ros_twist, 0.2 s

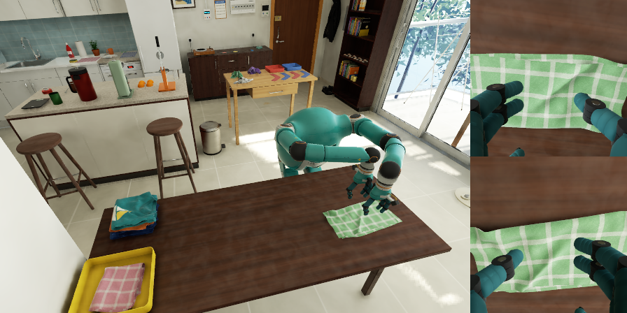R 531 -10 102, 1 -1 -100, -3 100 -1, 57, tips 0 -38 145, 12 37 146, -12 37 146. L 639 -3 104, 1 0 -100, 8 -100 0, 58, tips 0 38 145, 12 -37 147, -12 -37 146. Base. Camera 1253 -731 959, -81 14 -58, 20 98 -5

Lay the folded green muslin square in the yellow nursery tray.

right_twist: {linear: {x: 0.011, y: 0.015, z: -0.004}, angular: {x: 0.00, y: 0.01, z: -0.11}}
right_gripper: {position: 0.058}
right_thumb: {thumb_x: 0.000, thumb_y: 0.000, thumb_z: 0.000}
right_index: {index_x: 0.000, index_y: 0.000, index_z: 0.000}
right_middle: {middle_x: 0.000, middle_y: 0.000, middle_z: 0.000}
left_twist: {linear: {x: -0.002, y: 0.007, z: -0.004}, angular: {x: -0.02, y: 0.04, z: -0.27}}
left_gripper: {position: 0.058}
left_thumb: {thumb_x: 0.000, thumb_y: 0.000, thumb_z: 0.000}
left_index: {index_x: 0.000, index_y: 0.000, index_z: 0.000}
left_middle: {middle_x: 0.000, middle_y: 0.000, middle_z: 0.000}
cmd_vel: {linear: {x: 0.000, y: 0.000}, angular: {z: 0.00}}
